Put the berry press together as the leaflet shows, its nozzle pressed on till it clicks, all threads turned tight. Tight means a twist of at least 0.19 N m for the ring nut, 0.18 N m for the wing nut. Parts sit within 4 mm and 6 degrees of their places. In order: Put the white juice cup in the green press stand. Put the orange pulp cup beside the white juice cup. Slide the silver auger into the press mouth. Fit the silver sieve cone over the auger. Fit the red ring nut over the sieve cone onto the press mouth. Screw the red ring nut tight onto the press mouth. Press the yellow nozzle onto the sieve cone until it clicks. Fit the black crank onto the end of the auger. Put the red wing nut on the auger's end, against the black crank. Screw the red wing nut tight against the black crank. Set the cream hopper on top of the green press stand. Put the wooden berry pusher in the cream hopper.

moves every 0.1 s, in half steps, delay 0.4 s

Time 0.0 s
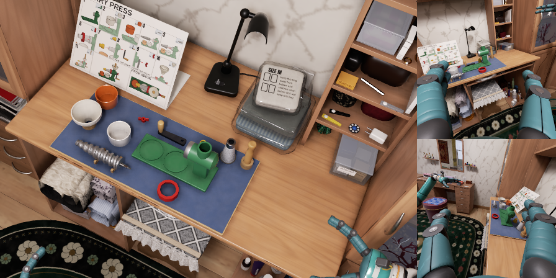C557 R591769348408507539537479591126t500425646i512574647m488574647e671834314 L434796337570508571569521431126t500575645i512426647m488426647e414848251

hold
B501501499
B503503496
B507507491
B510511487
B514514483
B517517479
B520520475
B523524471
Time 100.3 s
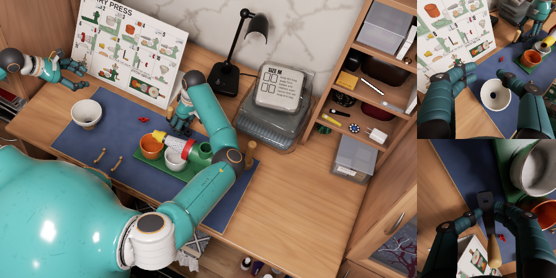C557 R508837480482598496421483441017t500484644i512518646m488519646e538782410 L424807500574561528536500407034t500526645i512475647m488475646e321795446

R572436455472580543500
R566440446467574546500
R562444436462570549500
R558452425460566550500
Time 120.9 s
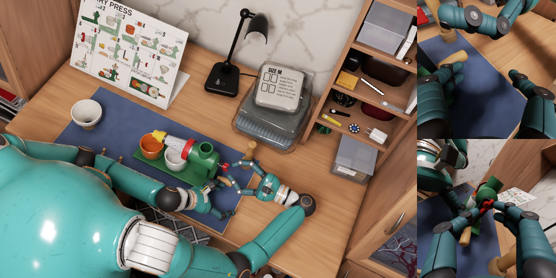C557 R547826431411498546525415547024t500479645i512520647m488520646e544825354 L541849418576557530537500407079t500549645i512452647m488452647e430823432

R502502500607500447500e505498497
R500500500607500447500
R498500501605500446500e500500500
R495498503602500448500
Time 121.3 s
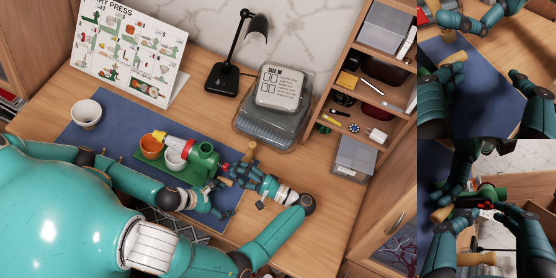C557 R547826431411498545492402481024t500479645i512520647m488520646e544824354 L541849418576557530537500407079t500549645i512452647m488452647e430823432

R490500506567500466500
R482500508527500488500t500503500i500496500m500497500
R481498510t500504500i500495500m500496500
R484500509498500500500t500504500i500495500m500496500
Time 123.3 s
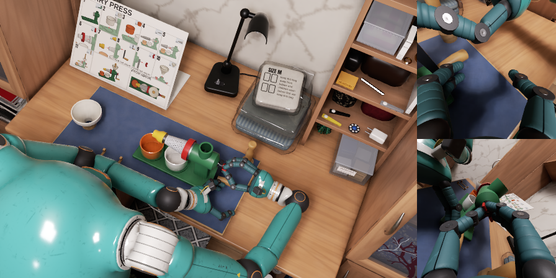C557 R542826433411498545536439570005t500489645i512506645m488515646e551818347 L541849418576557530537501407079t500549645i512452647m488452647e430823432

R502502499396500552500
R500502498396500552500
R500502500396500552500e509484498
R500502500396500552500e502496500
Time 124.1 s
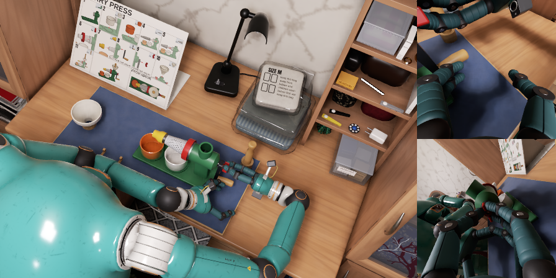C557 R542825434411498546521587545005t500489645i512506646m488515647e558809344 L541849418576557530537500407079t500549645i512452647m488452647e430823432

R500502500396500552500e500502502
R500500500396500552500e500498500
R500500500398500552500e500498502
R500500500398500552500t500510496i500495498m500491497
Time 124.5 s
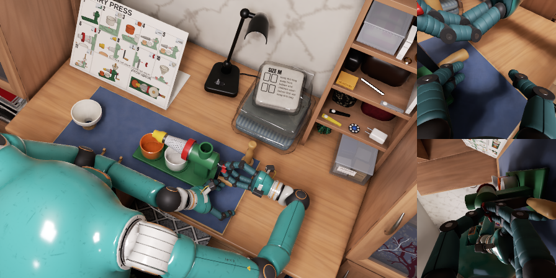C557 R542825434411499545479590462005t500488645i512505646m488515647e557809345 L541849418576557530537500407079t500549645i512452647m488452647e430823432

R498500500396500552500m500491496
R500500500400500549500e522462501
R500500498435500534500
R500500500474500514500m500491497
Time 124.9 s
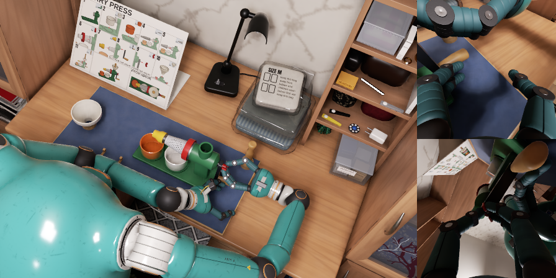C557 R542826434411498545457537418005t500488645i512506646m488515647e558808345 L541849418576557530537501407079t500549645i512452647m488452647e430823432

R500500500t500512495i500494497m500490496
Rt500510496i500495498m500491497 Li500499500
Rt500508496i500496498m500493497
Rt500503499i500498499m500497499
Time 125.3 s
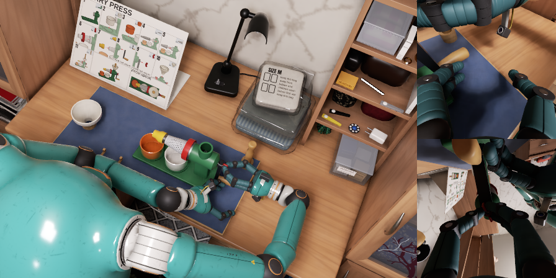C557 R542826434411498545455484412005t500488645i512506646m488515646e561803345 L541849418576557530537500407079t500549645i512452647m488452647e430823432

R502500499t500499500i500501500m500501500
R505498497t500498500i500502500m500502500
R507498496t500497500i500503500m500503500
R514498493507500496500t500496500i500504500m500504500
R517500490519500490500t500493500i500513500m500506500e504494499
R516500491539500480500t500495500m500503500
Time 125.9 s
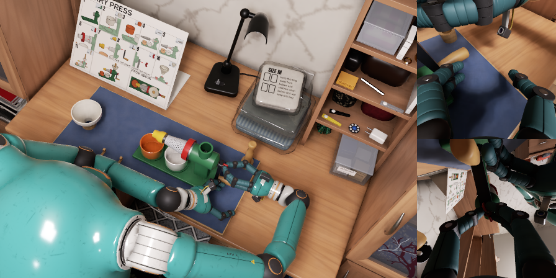C557 R543826434411498545456484412009t500486645i512508646m488517647e561803346 L541849418576557530537500407079t500549645i512452647m488452647e430823432

R514498493560500471500t500496500i500509500m500499500
R509498496581500459500m500498500e481532502
R502500499595500452500m500499500e470550503
R500500500602500448500
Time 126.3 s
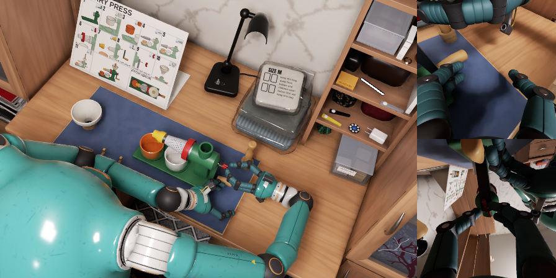C557 R546825432411498545455501411022t500480645i512517646m488522647e561803345 L541849418576557530537500407080t500549645i512452647m488452647e430823432

R500500500602500448500
R500498498604500448500
R499500498604500448500
R498500500604500448500
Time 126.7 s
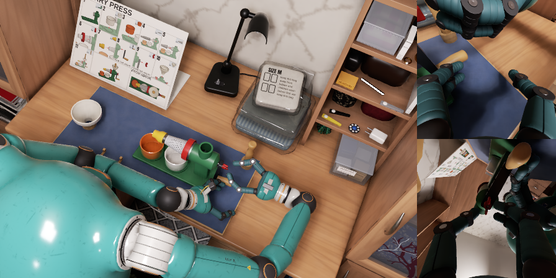C557 R547825432411499545466568435024t500479645i512520646m488520647e556811346 L541849418576557530537500407080t500549645i512452647m488452647e430823432

R498500500604500448500
R500500498604500448500e486516509
R500500498604500448500
R500500500605500446500
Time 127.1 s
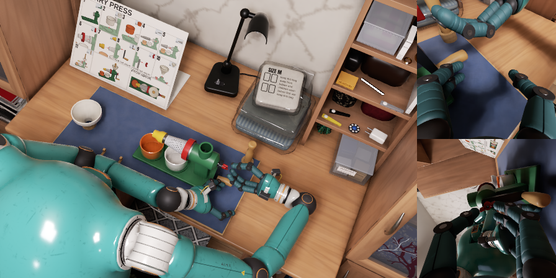C557 R547825431411499545501600505024t500479645i512520646m488520647e552816347 L541849418576557530537500407080t500549645i512452647m488452647e430823433

R498502500605500446500
R500500500604500448500
R500502500604498448500
R500502500605500446500
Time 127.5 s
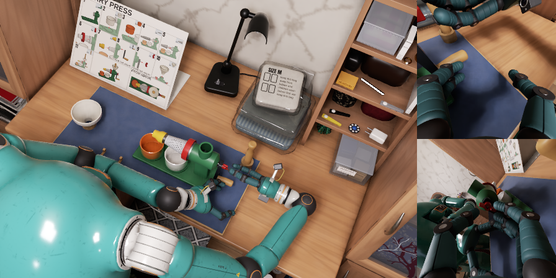C557 R547825431411499546535562570024t500479645i512520646m488520647e549820349 L541849418576557530537500407080t500549645i512452647m488452647e430823432

R500502500605500446500e495504503
R500502500604500448500
R500500500604500448500e499500504
R500500502605500446500e505496497
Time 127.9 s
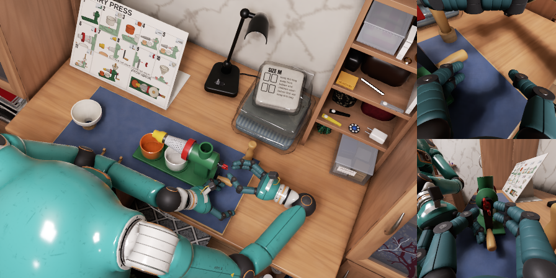C557 R547826431411499546545481587024t500479645i512520646m488520647e545824353 L541849418576557530537500407080t500549645i512452647m488452647e430823432

R500500502605500446500e507496497
R500502500604500448500e504498499
R500500500605500446500
R502500500605500446500e502498500
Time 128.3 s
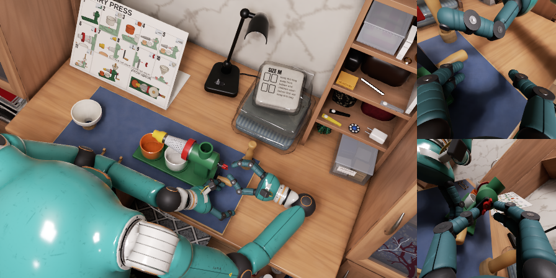C557 R547826431411498545524413543024t500479645i512520646m488520647e545824353 L541849418576557530537500407080t500549645i512452647m488452647e430823432

R500500502604500448500e506494499
R501500502604500448500e504496499
R500500502605500446500
R498500501605500446500
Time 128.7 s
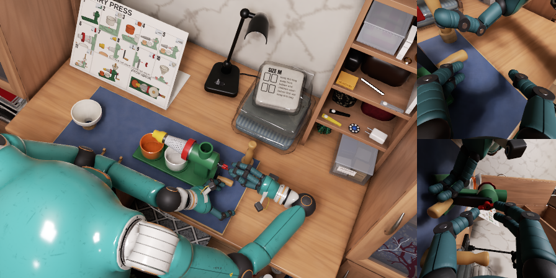C557 R547826431411498545486406469024t500479645i512520646m488520647e545824353 L541849418576557530537500407080t500549645i512452647m488452647e430823432

R495496503600500449500e477516521
R490500506565500468500
R484500509526500487500t500503500i500497500m500497500
R482500508505500497500t500505500i500496500m500495500
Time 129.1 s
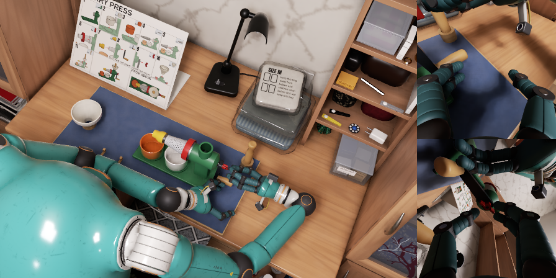C557 R547826431411498545458465416024t500479645i512520646m488520647e544825354 L541849418576557530537500407080t500549645i512452647m488452647e430823432

R484500507
R488500506490500506500t500505500i500496500m500495500
R493502503476500513500t500505500i500496500m500495500
R498502501447500527500t500505500i500496500m500499500
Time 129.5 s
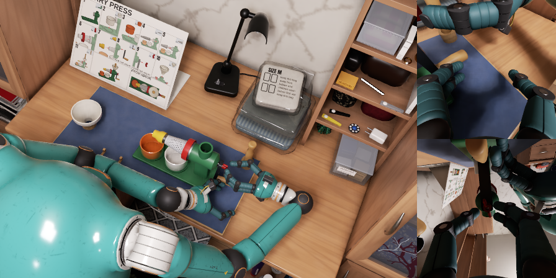C557 R544826433411499545455497411020t500481645i512519646m488518647e540827356 L541849418576557530537500407080t500549645i512452647m488452647e430823432

R500502500417500540500t500499500i500496500
R500502500400500549500i500496500m500500499e519488482 Li500501500
R498500500398500552500i500496500
R500500500398500552500i500496500
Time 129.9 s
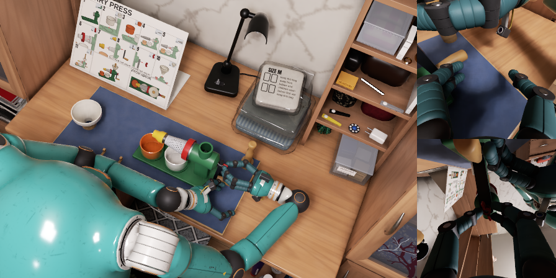C557 R542826434411498545457475413012t500485646i512514646m488515647e540828356 L541849418576557530537500407080t500549645i512452647m488452647e430823432

R500500500398500552500t500501500i500496501m500499500
R500502500398500550500t500501500i500496500e519482482 Li500499500
R500500498398500550500i500495500 Li500499500
R499500498398500550500t500506498i500496498m500494498
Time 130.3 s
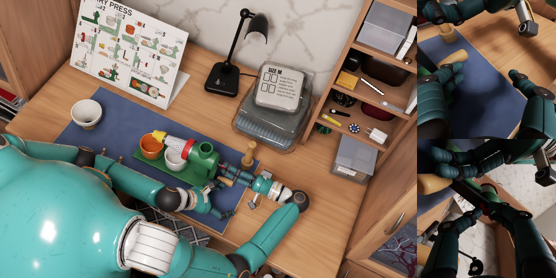C557 R542826433411498545480412457013t500484646i512510646m488517647e544825352 L541849418576557530537500407079t500549645i512453647m488452647e430823432

R498502500398500552500t500512495i500493496m500489496
R500500500398500552500t500516493i500490494m500485494e522476485
R500500500398500552500i500490495
R500500500398500550500i500489495m500486495
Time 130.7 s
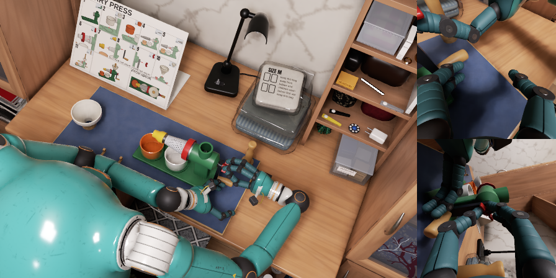C557 R542826433411499545516406529010t500485646i512507647m488518647e547822349 L541849418576557530537500407079t500549645i512453647m488452647e430823432

R502500500398500550500
R502502500398500550500e523472491
R502502500396500550500
R500502498396500552500
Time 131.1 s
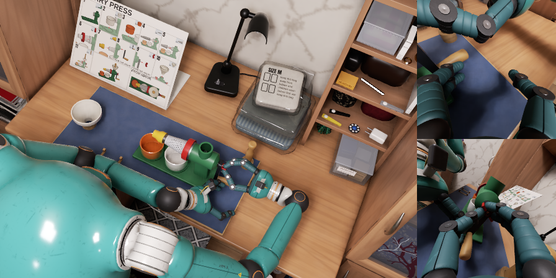C557 R542825433411498545542462582005t500489644i512505645m488515646e552817346 L541849418576557530537500407079t500549645i512453647m488452647e430823432

R500502498398500552500e509486496
R500502500398500552500e500498500
R500502500398500550500e498502501
R500502498396500550500e500500500
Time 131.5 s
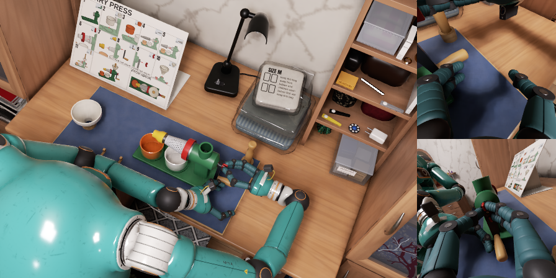C557 R542825434411498545540544580005t500488644i512505645m488515646e556811344 L541849418576557530537500407079t500549645i512452647m488452647e430823432

R500502498396498552500e500500500
R500500500398498552500e500502502
R498500500398500552500e500500502
R498500500398500550500e498500500
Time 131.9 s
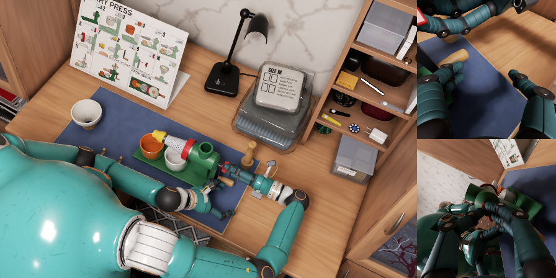C557 R542825434411499546511596525005t500488644i512505645m488515646e556811345 L541849418576557530537500407079t500549645i512452647m488452647e430823432

R500500500398500550500e498502501
R500500500398498552500
R498498500400498551500t500511495i500492496m500490496
R500498500414500544500t500509496i500494497m500491497 Li500499500
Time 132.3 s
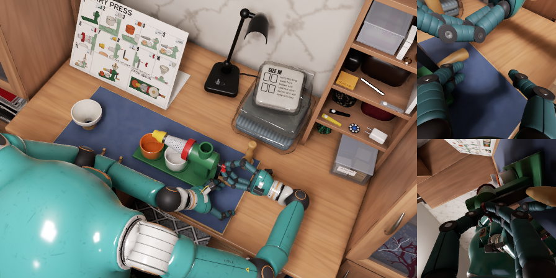C557 R542825434411499546474584453005t500488644i512505645m488515646e556811345 L541849418576557530537501407079t500549645i512452647m488452647e430823432

R500498500430500535500t500511496i500493497m500490497
R498498500439500531500t500512495i500491497m500488496e516474500
R498498500453500524500t500513494i500491496e520464501
R500498500477500511500m500488495
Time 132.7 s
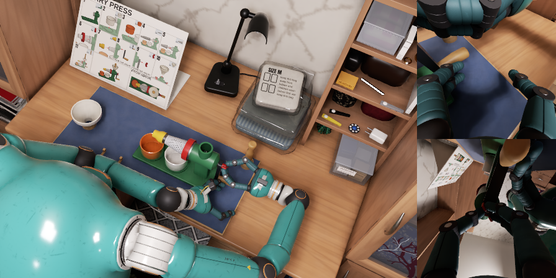C557 R542826434411498545455521413005t500488644i512505645m488515646e558808345 L541849418576557530537500407079t500549645i512452647m488452647e430823432

hold
R500498500500500500500
hold
Rt500507497i500496498m500494498
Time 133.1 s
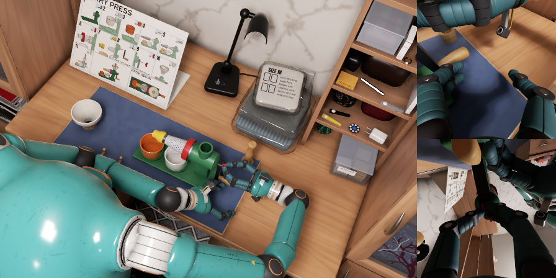C557 R542826434411498545455484412005t500488645i512505646m488515646e561802345 L541849418576557530537501407079t500549645i512452647m488452647e430823432

R502498499t500501500i500499500m500500501
R504498499t500498500i500501500m500502500
R507498497t500497500i500503500m500503500
R509500496504500499500t500496499i500504499m500503499
R514500493512500494500t500494500i500512500m500506500
R516502491528500484500i500515500m500504499
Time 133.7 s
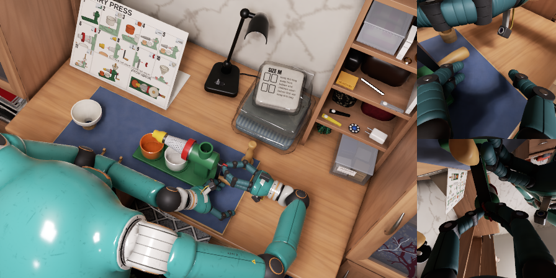C557 R542826434411499545455484412007t500487645i512506646m488516647e561802345 L541849418576557530537500407079t500549645i512452647m488452647e430823432

R516502491551500473500t500496501i500511501m500501500
R512500494574500464500i500505501e485528503
R505500497590500455500e472546504
R500500498602500450500
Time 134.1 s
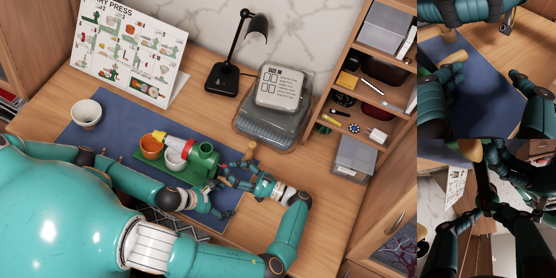C557 R545825433411499545455496411020t500481645i512515646m488521647e561803345 L541849418576557530537500407079t500549645i512452647m488452647e430823432

R500500500604500448500
R500500500604500448500
R499498498604500448500
R499498498605500446500
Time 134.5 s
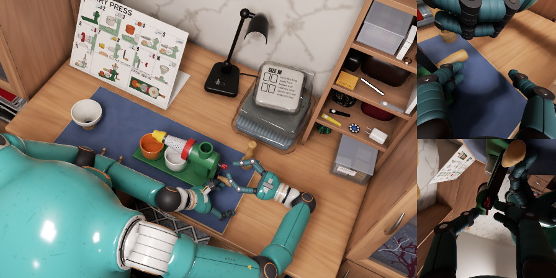C557 R546825432411498545467570437024t500479645i512520647m488520647e556810346 L541849418576557530537500407079t500549645i512452647m488452647e430823432

R499500498605500446500
R500500500604500448500e486518507
R500500500604500448500
R500500500604500448500
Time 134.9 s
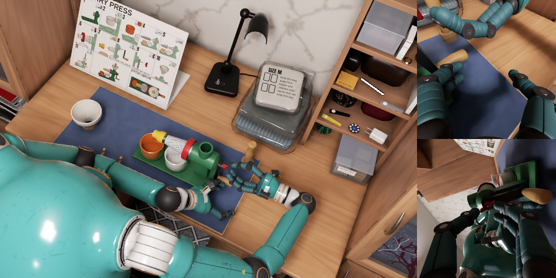C557 R546825431411499545502600507024t500479645i512520647m488520647e552816347 L541849418576557530537500407079t500549645i512452647m488452647e430823432

R499500498604500448500
R498502500604500448500
R500502500605500446500
R500502500605500446500
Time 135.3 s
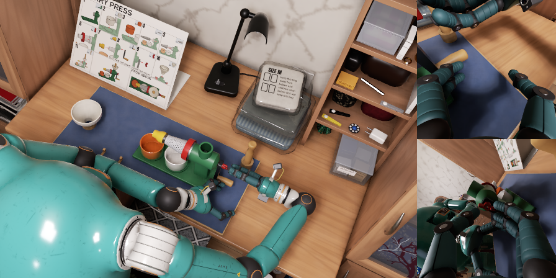C557 R546825431411498545532568566024t500479645i512520647m488520647e549820349 L541849418576557530537500407079t500549645i512452647m488452647e430823432

R500502500604500448500
R500502502604500448500e499502504
R500500502605500446500
R500500500605500446500e502498500
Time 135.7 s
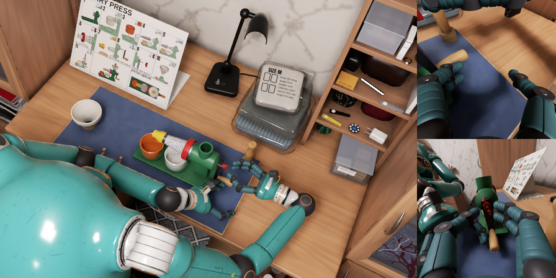C557 R546826431411499545545489588024t500479645i512520647m488520647e545824352 L541849418576557530537500407079t500549645i512452647m488452647e430823432

R500500500605500446500e504496499
R502502500604500448500e507494497
R502502500604500448500e502498500
R501500502604500448500e504496499
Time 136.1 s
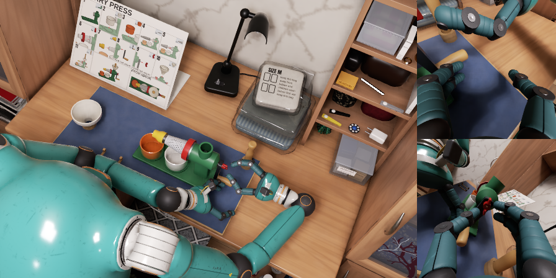C557 R546826431411498545527417549024t500479645i512520647m488520647e544824353 L541849418576557530537500407079t500549645i512452647m488452647e430823432

R500498502605500446500
R500500500605500446500e502498499
R500500502605500446500
R500500500602500448500e492504506
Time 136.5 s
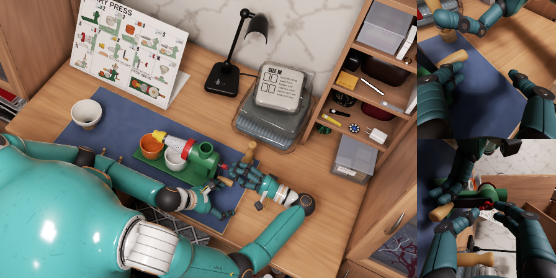C557 R546826431411498545490403476024t500479645i512520647m488520647e545824353 L541849418576557530537500407079t500549645i512452647m488452647e430823432

R498498501600500451500
R495498503581500459500e474520523
R486500507544500477500
R481500510514500493500t500505500i500494500m500495500
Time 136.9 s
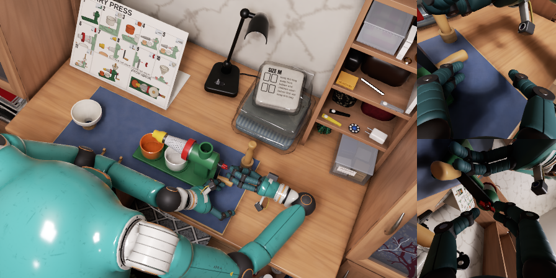C557 R546826431411499545460456419024t500479645i512520647m488520647e544824354 L541849418576557530537500407079t500549645i512452647m488452647e430823432

R481500510
R484500507495500503500t500505500m500495500
R491500504486500507500t500505500i500494500m500495500e502500492
R495500503467500517500t500505500i500494500m500495500
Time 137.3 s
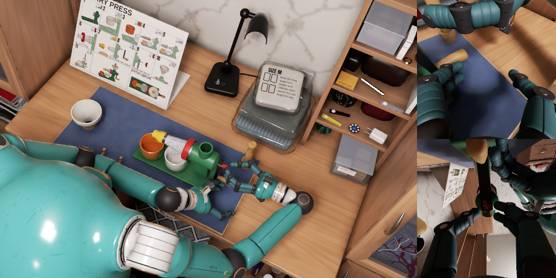C557 R544826433411499545455497411022t500480645i512520647m488519647e540828357 L541849418576557530537500407079t500549645i512452647m488452647e430823432

R500502500435500532500t500501500i500494500m500499500
R500502500410500545500t500499500i500494500
R498502500398500550500i500494499m500500499
R498502500398500552500t500505498i500497498m500495498e517486481
